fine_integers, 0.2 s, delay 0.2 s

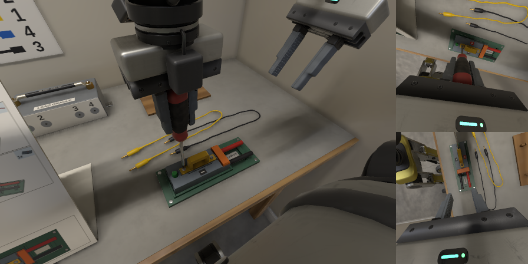R 269 -319 222, 3 47 -88, 100 -6 0, 44. L 291 -111 193, 0 0 -100, 0 -100 0, 29. Base. Head -30 47. Camera 109 -40 374, 59 -34 -73, -50 -86 0
26916,-31886,22200,-20116,-18955,-5034,4442,29060,-11068,19309,-31374,-66,53,2889,0,0,0,-5285,8220

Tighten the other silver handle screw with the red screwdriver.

26906,-31886,22165,-20116,-18954,-5036,4442,29120,-11213,19384,-27919,-14312,76,0,-8,0,0,-5280,8209
